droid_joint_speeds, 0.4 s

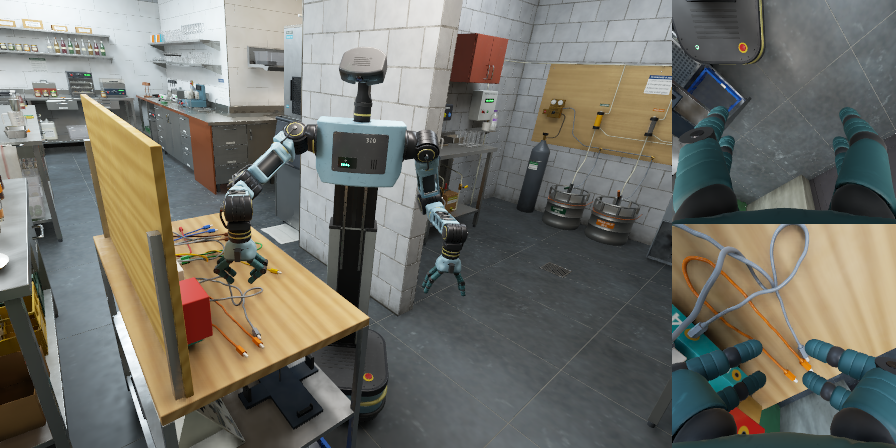R joints 49 34 -37 72 50 -101 -80, 556 -305 980, -1 0 -100, -14 99 0, 37, tips 19 -27 111, 19 26 111, -19 26 111, -19 -26 111. L joints -29 14 14 121 18 -95 -94, 272 339 834, 0 0 -100, 0 100 0, 112, tips 19 66 131, 19 -66 131, -19 -66 131, -19 66 131. Torso joints 814. Base. Camera 1418 -18 1540, -92 -4 -39, -6 100 5

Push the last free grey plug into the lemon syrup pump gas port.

[0.21, -0.35, -0.27, -0.68, -0.06, 0.35, -0.95, 0.67, 0.000, 0.000, 0.000, 0.000, 0.000, 0.000, 0.000, 0.000, 0.000, 0.000, 0.000, 0.000, 0.00, 0.00, 0.00, 0.00, 0.00, 0.00, 0.00, 0.00, 0.000, 0.000, 0.000, 0.000, 0.000, 0.000, 0.000, 0.000, 0.000, 0.000, 0.000, 0.000, 0.000, 0.000, 0.000, 0.000]
